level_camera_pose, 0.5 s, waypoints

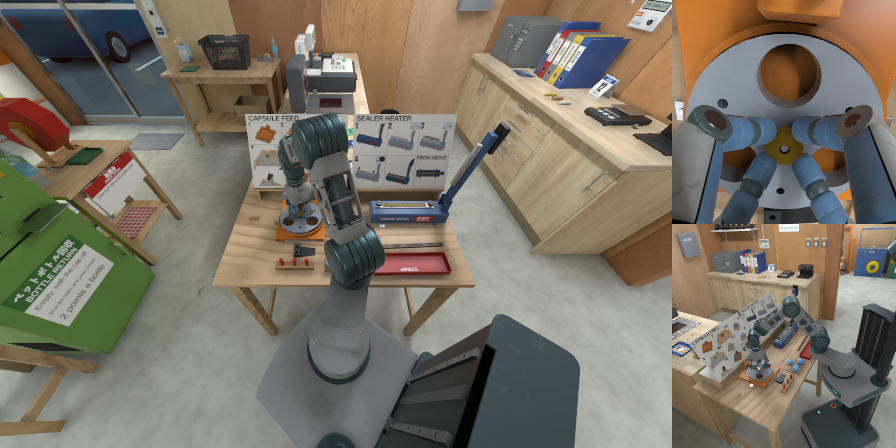R -146 679 630, 0 100 0, 76 0 -65, 26, tips 0 -22 157, 23 0 157, 0 23 156, -23 0 157. Base. Head -52 50. Camera 746, 0 77 64, 100 0 0
R463670407500600500576500435026t500500500i500500500m500500500r500500500 B500500500 E500500

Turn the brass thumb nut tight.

R463669407500600500569500427008t500505498i491500496m500492496r509500496 E501500
